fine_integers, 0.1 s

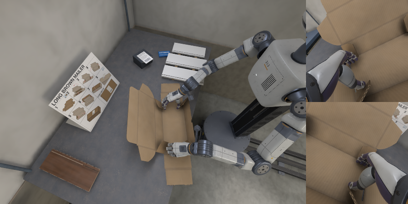R 611 -15 19, 4 26 -97, 100 -6 3, 73, tips 16 4 125, 21 91 125, 3 94 124, -13 95 121, -28 94 107. L 619 252 30, -2 -26 -96, -100 5 0, 75, tips 14 -2 124, 22 -93 125, 4 -92 125, -12 -93 122, -28 -94 107. Base. Camera 779 490 982, -4 -50 -86, -100 9 0
61141,-1469,1873,-21574,-20364,-3143,7345,1599,443,12466,2100,9142,12528,349,9435,12436,-1276,9497,12060,-2752,9403,10743,61894,25221,2958,20277,-21212,2671,7542,1403,-184,12414,2168,-9261,12541,371,-9191,12522,-1244,-9277,12163,-2803,-9368,10737,0,0,0

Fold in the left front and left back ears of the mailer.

60804,-1264,573,-21357,-20204,-2776,7414,1529,240,12450,2097,9161,12526,364,9126,12465,-1272,9328,12118,-2810,9365,10707,62061,25034,2732,20277,-21205,2669,7658,1533,-116,12418,2070,-9354,12537,375,-9211,12523,-1240,-9297,12162,-2798,-9374,10734,0,-3,-4
